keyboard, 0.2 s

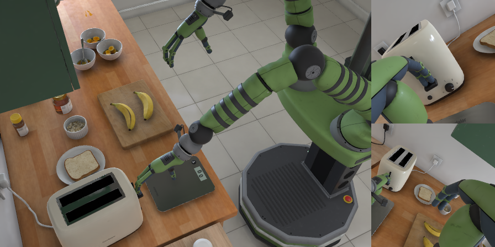R 14 822 968, 0 100 0, -91 0 -42, 118, tips 15 -28 141, 23 110 144, 6 110 144. L -99 1144 687, -21 97 -13, 83 25 50, 118, tips 15 28 141, 23 -111 144, 6 -111 143. Camera 1226, 0 77 64, 100 0 0

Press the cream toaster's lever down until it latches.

R> a1 L> d1 r17 w1
